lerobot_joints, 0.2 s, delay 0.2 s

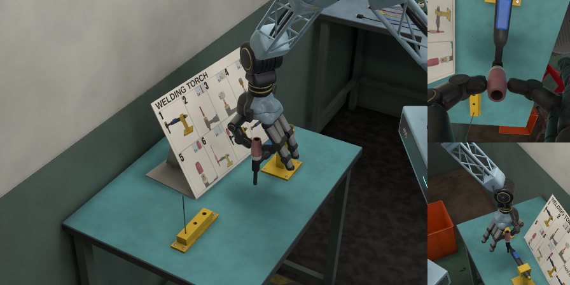R joints -28 39 -53 129 54 39 143, 535 -135 177, 0 0 -100, -88 47 0, 27, tips 0 -28 158, 30 95 176, 0 22 160, -30 107 171. Torso joints 587. Camera 631 1297 1196, 1 -82 -57, -100 -1 0
{"j1.pos": -28.3, "j2.pos": 39.2, "j3.pos": -53.3, "j4.pos": 128.7, "j5.pos": 54.1, "j6.pos": 38.8, "j7.pos": 143.3, "grip.pos": 17, "thumb_x.pos": 0.0, "thumb_y.pos": -28.0, "thumb_z.pos": 158.2, "index_x.pos": 30.3, "index_y.pos": 95.3, "index_z.pos": 176.5, "middle_x.pos": 0.0, "middle_y.pos": 21.9, "middle_z.pos": 159.7, "ring_x.pos": -30.3, "ring_y.pos": 107.0, "ring_z.pos": 170.7, "t1.pos": 586.9}

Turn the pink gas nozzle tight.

{"j1.pos": -24.5, "j2.pos": 36.4, "j3.pos": -48.1, "j4.pos": 128.9, "j5.pos": 49.4, "j6.pos": 35.3, "j7.pos": 124.1, "grip.pos": 24, "thumb_x.pos": 0.0, "thumb_y.pos": -32.8, "thumb_z.pos": 158.2, "index_x.pos": 30.3, "index_y.pos": 94.9, "index_z.pos": 176.6, "middle_x.pos": 0.0, "middle_y.pos": 25.9, "middle_z.pos": 159.7, "ring_x.pos": -30.3, "ring_y.pos": 106.3, "ring_z.pos": 171.6, "t1.pos": 586.9}
